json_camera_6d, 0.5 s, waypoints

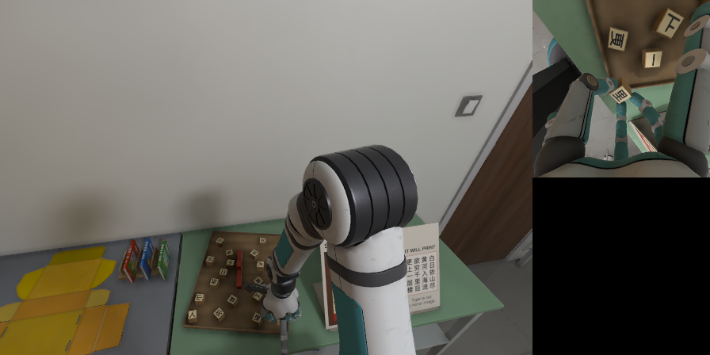R 43 430 777, 0 81 58, 93 -22 30, 28, tips 0 -22 147, 111 -36 131, 13 18 147, -13 18 146, -110 -35 132. Base. Camera 876, 0 -81 -58
{"arm": {"position": [0.043, 0.430, 0.777], "rotation": [-0.374, -0.542, 0.753, 0.927, -0.219, 0.303], "gripper": 0.028, "thumb": [0.000, -0.022, 0.147], "index": [0.111, -0.036, 0.131], "middle": [0.013, 0.018, 0.147], "ring": [-0.013, 0.018, 0.146], "little": [-0.110, -0.035, 0.132]}, "base": [0.000, 0.000, 0.000]}

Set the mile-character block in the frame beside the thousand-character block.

{"arm": {"position": [0.048, 0.385, 0.799], "rotation": [-0.372, -0.543, 0.753, 0.928, -0.214, 0.304], "gripper": 0.012, "thumb": [0.000, -0.018, 0.146], "index": [0.108, -0.035, 0.134], "middle": [0.011, 0.015, 0.145], "ring": [-0.012, 0.015, 0.145], "little": [-0.102, -0.034, 0.138]}, "base": [0.000, 0.000, 0.000]}
